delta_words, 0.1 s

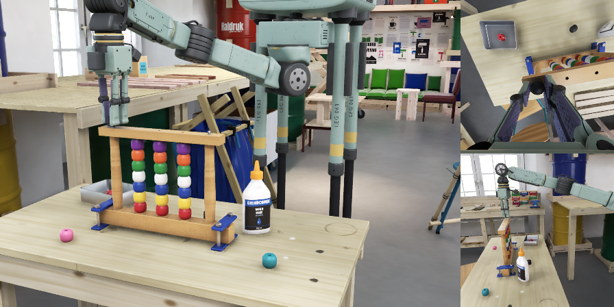R -254 161 1059, 0 100 1, 83 1 -56, 24. Camera 414, 0 23 97, 100 0 0

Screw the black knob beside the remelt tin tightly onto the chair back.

R right 0 tipaway 0 close 24
